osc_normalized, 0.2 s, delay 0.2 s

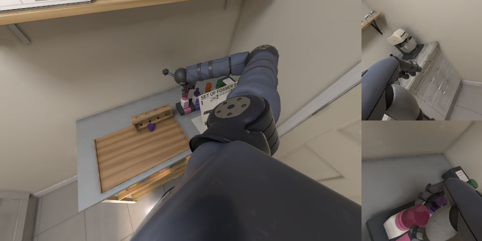R 419 -563 174, 6 -3 -100, 14 -99 4, 32, tips 14 22 124, 24 69 125, 6 69 125, -10 43 56, -22 42 51. L 429 420 391, 32 11 -94, -88 -32 -34, 96, tips 15 12 123, 21 -106 124, 4 -106 125, -13 -107 122, -28 -104 102. Base. Head -54 55. Camera 92 -58 706, 34 -46 -82, -81 -59 0

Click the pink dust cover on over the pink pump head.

[0.004, 0.001, -0.006, 0.009, 0.024, 0.002, 0.65, 0.000, 0.000, 0.000, 0.000, 0.000, 0.000, 0.000, 0.000, 0.000, 0.000, 0.000, 0.000, 0.000, 0.000, 0.000, 0.000, 0.000, 0.000, 0.000, 0.000, 0.000, -1.00, 0.000, 0.000, 0.000, 0.000, 0.000, 0.000, 0.000, 0.000, 0.000, 0.000, 0.000, 0.000, 0.000, 0.000, 0.000, 0.000, 0.000, 0.000, 0.000, 0.000]
